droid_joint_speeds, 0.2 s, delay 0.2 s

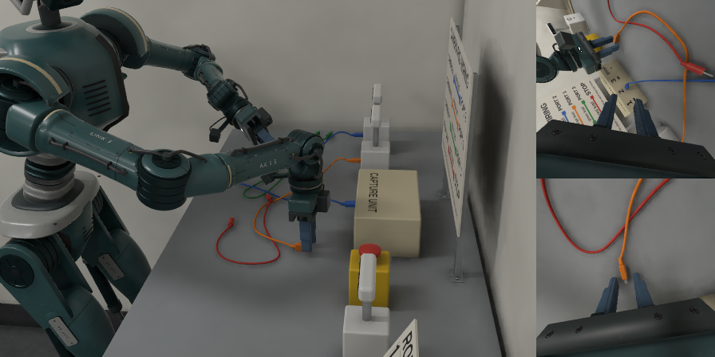R joints 71 17 -81 66 71 -86 56, 553 -88 875, 2 -1 -100, 12 99 -1, 26. L joints 46 59 -68 130 21 -43 105, 466 113 980, 72 -50 -49, 1 71 -71, 30. Torso joints 428. Base. Camera 704 -1265 1587, -17 89 -43, 98 17 -5

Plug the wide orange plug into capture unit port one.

[-0.02, -0.01, 0.00, -0.02, -0.01, 0.02, 0.00, 1.00, 0.00, 0.00, 0.00, 0.00, 0.00, 0.00, 0.00, 0.73, 0.000, 0.000, 0.000, 0.00]
